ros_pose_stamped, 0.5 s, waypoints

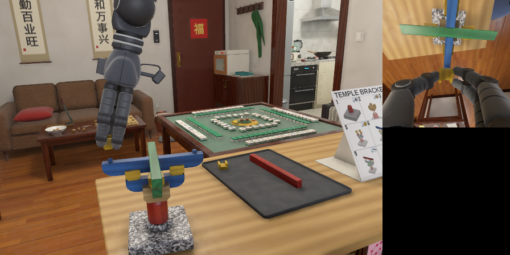R 664 409 256, 1 28 -96, -99 11 3, 27, tips 0 -26 176, 15 24 178, -15 24 178. Base. Camera 61 411 430, 92 -28 -27, -30 -95 -4
pose: {position: {x: 0.6637, y: 0.4089, z: 0.2560}, orientation: {x: -0.657, y: 0.740, z: 0.104, w: 0.097}}
gripper: {position: 0.0270}
thumb: {thumb_x: 0.0000, thumb_y: -0.0257, thumb_z: 0.1759}
index: {index_x: 0.0152, index_y: 0.0236, index_z: 0.1779}
middle: {middle_x: -0.0152, middle_y: 0.0239, middle_z: 0.1778}
base: {forward: 0.0000, left: 0.0000, turn_left: 0.000}

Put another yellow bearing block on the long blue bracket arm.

pose: {position: {x: 0.6613, y: 0.4120, z: 0.2487}, orientation: {x: -0.657, y: 0.740, z: 0.105, w: 0.100}}
gripper: {position: 0.0120}
thumb: {thumb_x: 0.0000, thumb_y: -0.0149, thumb_z: 0.1730}
index: {index_x: 0.0152, index_y: 0.0152, index_z: 0.1759}
middle: {middle_x: -0.0152, middle_y: 0.0154, middle_z: 0.1755}
base: {forward: 0.0000, left: 0.0001, turn_left: 0.001}
